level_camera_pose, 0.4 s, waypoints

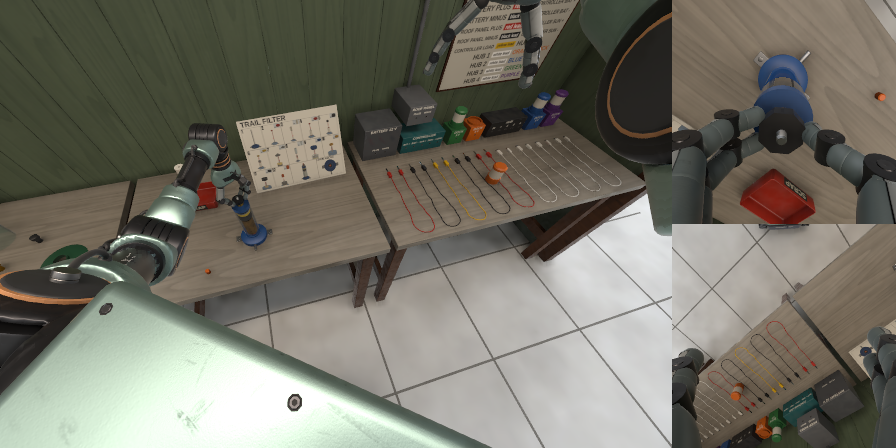R 228 195 447, 0 100 0, -93 0 37, 126, tips 0 -75 146, 12 74 147, -12 74 147. L -324 642 562, 0 100 0, -57 0 -82, 27, tips 0 22 144, 12 -23 146, -12 -22 146. Base. Camera 865, 0 81 58, 100 0 0
R557549362500600500407500537126t500500500i500500500m500500500 L419660390500600500443500418027t500500500i500500500m500500500 B500500500

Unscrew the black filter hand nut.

L419660391500600500527500404012t500477490i500520493m500517494
